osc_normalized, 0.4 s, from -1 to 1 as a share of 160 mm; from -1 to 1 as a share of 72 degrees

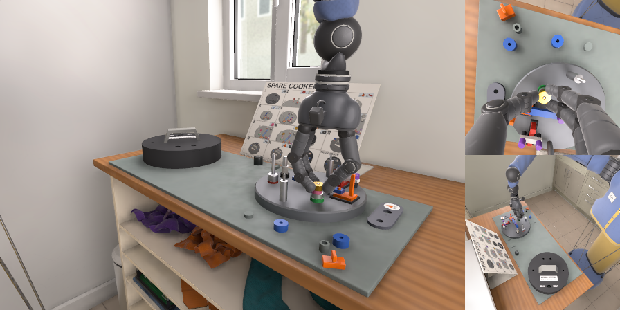R 755 -304 71, -1 3 -100, -45 89 4, 10, tips 0 -17 176, 15 14 177, -15 16 178. Base. Camera 362 -701 278, 43 86 -27, 89 -45 -1

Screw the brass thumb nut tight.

[0.000, 0.000, -0.002, -0.005, -0.002, -0.103, 1.00, 0.000, 0.000, 0.000, 0.000, 0.000, 0.000, 0.000, 0.000, 0.000, 0.000, 0.000, 0.000]
